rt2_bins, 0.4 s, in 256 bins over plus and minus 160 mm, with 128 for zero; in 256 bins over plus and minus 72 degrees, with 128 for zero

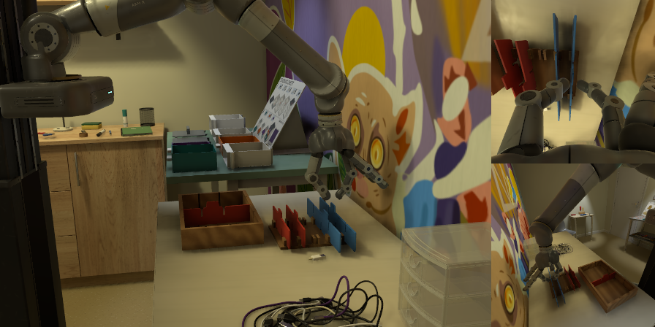R 759 -32 106, 5 1 -100, 98 17 6, 12, tips 0 -19 176, 30 124 157, 0 17 178, -30 125 157. Camera 561 -1250 482, -2 97 -24, 100 2 -2

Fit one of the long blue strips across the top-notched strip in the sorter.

0 129 127 122 128 127 128 233 128 128 128 128 128 128 128 128 128 128 128 128
